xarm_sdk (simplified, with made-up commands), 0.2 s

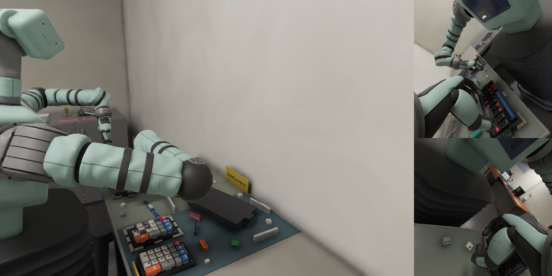R 319 -42 862, 0 0 -100, -59 81 0, 11, tips 14 23 91, 15 56 92, 5 37 63. L 361 198 955, 0 0 -100, 14 99 0, 17, tips 14 -19 91, 14 -60 92, 5 -37 62. Base. Camera 22 -784 1297, 64 71 -30, 75 -67 2
right.set_servo_cartesian([319.3, -41.9, 861.7, -179.8, -0.1, -144.0])
right.set_gripper_position(112)
right.move_thumb(14.0, 23.1, 90.5)
right.move_index(14.6, 55.8, 91.7)
right.move_middle(4.9, 36.9, 62.6)
left.set_servo_cartesian([361.3, 198.4, 954.6, 179.9, 0.1, 171.8])
left.set_gripper_position(174)
left.move_thumb(14.1, -19.3, 90.6)
left.move_index(14.0, -60.0, 91.9)
left.move_middle(5.0, -36.8, 62.1)
base.move(0.0, 0.0, 0.0)

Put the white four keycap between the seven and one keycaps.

right.set_servo_cartesian([319.1, -36.3, 851.4, -179.8, -0.1, -146.0])
right.set_gripper_position(117)
right.move_thumb(13.9, 22.7, 90.6)
right.move_index(13.9, 56.6, 91.7)
right.move_middle(4.8, 36.9, 62.7)
left.set_servo_cartesian([361.2, 198.5, 954.6, 179.9, 0.1, 171.8])
left.set_gripper_position(179)
left.move_thumb(13.8, -18.5, 91.0)
left.move_index(13.3, -60.5, 92.5)
left.move_middle(4.7, -36.8, 61.9)
